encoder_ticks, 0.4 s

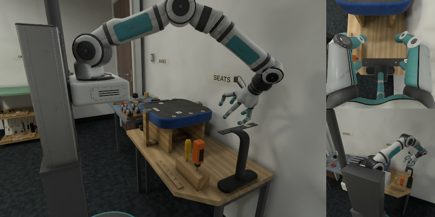R joints 31 61 66 32 78 8, 638 -198 346, 0 62 -79, 59 -63 -50, 110, tips 0 -63 146, 60 -20 147, 37 50 147, -37 51 147, -59 -19 147. Torso joints 830. Base. Camera -33 -762 608, 44 85 -30, 89 -46 1
2404,2738,2798,2418,2933,2144,110,0,-63,146,60,-20,147,37,50,147,-37,51,147,-59,-19,147,830,0,0,2048

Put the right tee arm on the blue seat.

2404,2737,2799,2417,2932,2145,110,0,-62,146,60,-20,147,37,51,147,-38,52,147,-59,-19,147,830,-1,-84,2048
